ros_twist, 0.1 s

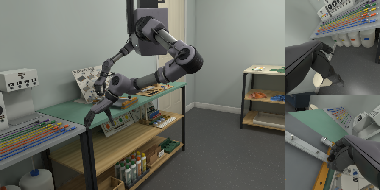R 316 -451 74, -1 -1 -100, 64 77 -1, 28, tips 15 26 124, 22 68 125, 5 68 125, -11 40 66, -27 38 59. L 320 389 133, 0 0 -100, -100 0 0, 96, tips 15 12 123, 26 -105 124, 5 -106 125, -16 -106 122, -40 -102 103. Base. Camera 284 1428 541, -16 -95 -26, -98 17 -4

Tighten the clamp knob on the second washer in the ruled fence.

right_twist: {linear: {x: 0.000, y: 0.000, z: 0.000}, angular: {x: 0.02, y: -0.03, z: 1.46}}
right_gripper: {position: 0.028}
right_thumb: {thumb_x: 0.000, thumb_y: 0.000, thumb_z: 0.000}
right_index: {index_x: 0.000, index_y: 0.000, index_z: 0.000}
right_middle: {middle_x: 0.000, middle_y: 0.000, middle_z: 0.000}
right_ring: {ring_x: 0.000, ring_y: 0.000, ring_z: 0.000}
right_little: {little_x: 0.000, little_y: 0.000, little_z: 0.000}
left_twist: {linear: {x: 0.000, y: 0.000, z: 0.000}, angular: {x: 0.00, y: 0.00, z: 0.00}}
left_gripper: {position: 0.096}
left_thumb: {thumb_x: 0.000, thumb_y: 0.000, thumb_z: 0.000}
left_index: {index_x: 0.000, index_y: 0.000, index_z: 0.000}
left_middle: {middle_x: 0.000, middle_y: 0.000, middle_z: 0.000}
left_ring: {ring_x: 0.000, ring_y: 0.000, ring_z: 0.000}
left_little: {little_x: 0.000, little_y: 0.000, little_z: 0.000}
cmd_vel: {linear: {x: 0.000, y: 0.000}, angular: {z: 0.00}}
